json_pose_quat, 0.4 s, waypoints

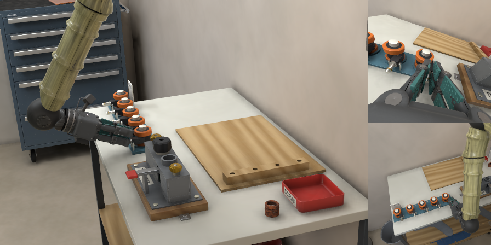R 595 -74 52, 90 -3 -43, -3 -100 0, 10. Camera 312 -1546 686, 28 88 -38, 95 -32 -6
{"arm": {"position": [0.595, -0.074, 0.052], "rotation": [0.009, 0.847, -0.011, 0.532], "gripper": 0.010}}

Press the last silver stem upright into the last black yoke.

{"arm": {"position": [0.607, -0.075, 0.048], "rotation": [0.009, 0.845, -0.013, 0.535], "gripper": 0.000}}
